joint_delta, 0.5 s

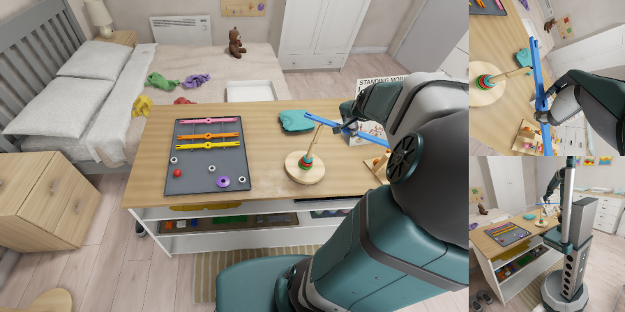R joints 30 -2 122 16 -36, 480 -252 1059, 0 -41 -91, 100 -4 2, 22, tips 15 21 124, 15 72 126, 6 44 68. Torso joints 573. Base. Head -5 50. Camera 16 166 1520, 64 -6 -77, -10 -100 0

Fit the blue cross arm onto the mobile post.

R488506551356331485t500505499i500495499m500500500 B500500500
